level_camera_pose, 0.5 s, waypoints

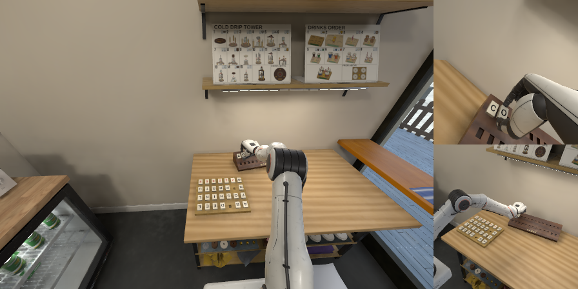R 202 702 893, -10 90 42, -22 -43 88, 18, tips 21 40 177, 22 94 179, 10 64 89, -14 60 80, -31 59 72. Base. Camera 805, 0 57 82, 100 0 0
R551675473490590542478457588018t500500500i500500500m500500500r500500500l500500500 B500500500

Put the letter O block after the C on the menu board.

R550678474490590542478457588002t502513497i502486497r499501499l501500500
